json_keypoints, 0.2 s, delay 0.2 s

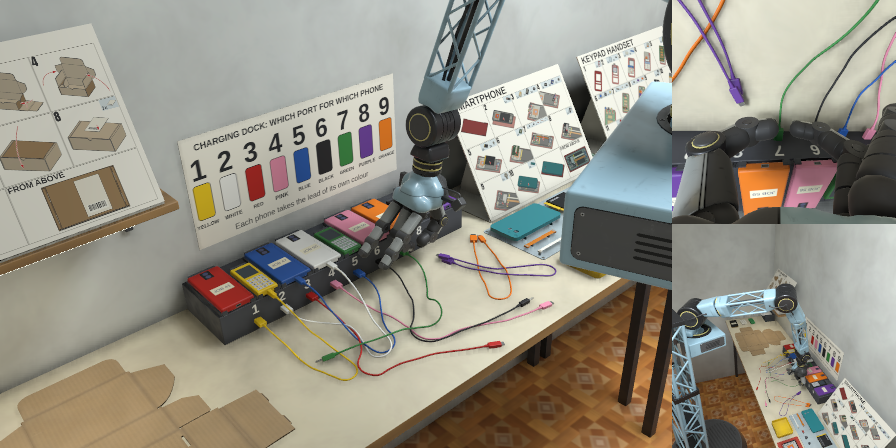R 625 -304 56, 11 11 -99, 26 96 14, 13, tips 0 -19 158, 30 124 157, 0 17 160, -30 124 157. Base. Camera 17 808 822, 52 -71 -48, -83 -55 -8
{"arm": {"points": [612.0, -317.5, 174.9, 620.6, -319.7, 54.1, 629.2, -288.3, 58.7], "thumb": [0.0, -18.9, 157.5], "index": [30.3, 124.2, 157.4], "middle": [0.0, 17.3, 159.7], "ring": [-30.3, 124.3, 157.4]}, "base": [0.0, 0.0, 0.000]}

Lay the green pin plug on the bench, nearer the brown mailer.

{"arm": {"points": [608.0, -261.2, 234.8, 617.7, -262.6, 114.1, 619.0, -230.3, 118.2], "thumb": [0.0, -19.2, 157.7], "index": [30.3, 124.4, 157.2], "middle": [0.0, 16.3, 159.8], "ring": [-30.3, 124.3, 157.8]}, "base": [-0.1, 0.0, 0.000]}
